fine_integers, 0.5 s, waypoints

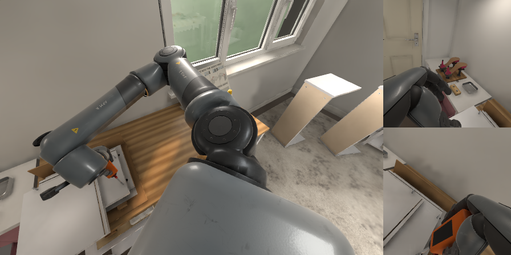R 465 -117 1011, 6 2 -100, 87 -50 4, 34, tips 3 22 121, 25 68 124, 6 76 124, -14 67 121. L 520 169 1138, 52 -48 -71, -68 -74 0, 49, tips 17 -14 124, 27 -80 125, 6 -80 125, -16 -81 121. Base. Head -64 49. Camera 81 -69 1486, 28 -59 -76, -90 -43 0
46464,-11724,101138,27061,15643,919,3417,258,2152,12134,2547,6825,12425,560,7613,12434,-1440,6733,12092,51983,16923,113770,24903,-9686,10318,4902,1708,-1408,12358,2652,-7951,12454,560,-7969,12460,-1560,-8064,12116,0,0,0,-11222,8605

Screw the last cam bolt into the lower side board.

46435,-11818,99931,27177,15540,863,1893,1893,5621,11146,2439,5030,11883,560,6323,12145,-1445,6609,12064,52167,16877,113711,24912,-9682,10294,4909,1713,-1413,12373,2626,-7974,12455,560,-7988,12464,-1594,-8089,12115,4,0,2,-11207,8605
